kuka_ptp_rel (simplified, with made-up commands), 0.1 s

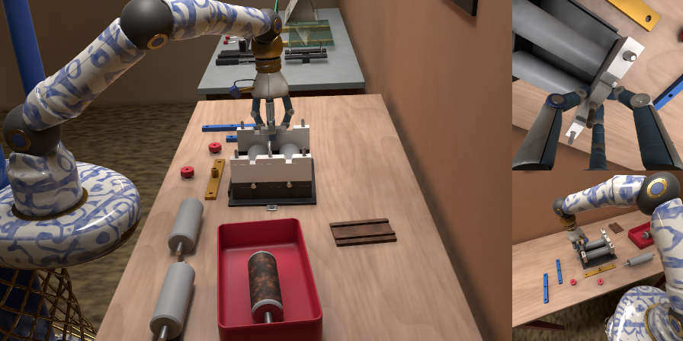R joints -13 49 58 81 -46 76 -34, 435 373 94, 4 -6 -100, -33 94 -7, 21, tips 0 -19 150, 15 10 146, -15 10 146. Torso joints 467. Base. Camera 934 -811 627, -38 81 -44, 92 39 -6

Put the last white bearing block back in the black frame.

GRIP(6.9)
SET_thumb({thumb_x 0.0, thumb_y -16.4, thumb_z 8.3})
SET_index({index_x 4.6, index_y 14.7, index_z 5.1})
SET_middle({middle_x -4.2, middle_y 14.4, middle_z 4.9})
